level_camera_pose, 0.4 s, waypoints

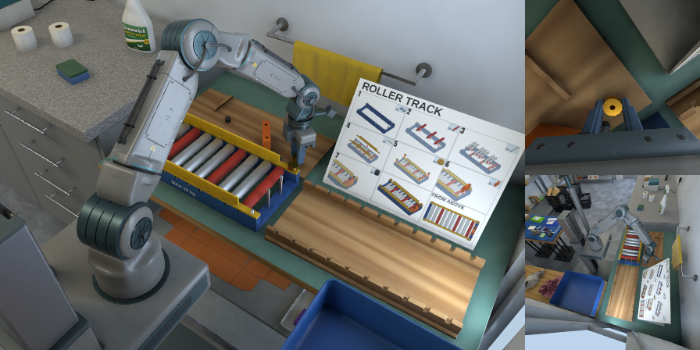R 112 880 971, 0 100 0, 36 0 -93, 28. Base. Camera 912, 1 70 71, 100 -1 0
R528720493500600500536500407028 B500500500

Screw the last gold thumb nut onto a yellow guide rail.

R525705486500600500583500444000
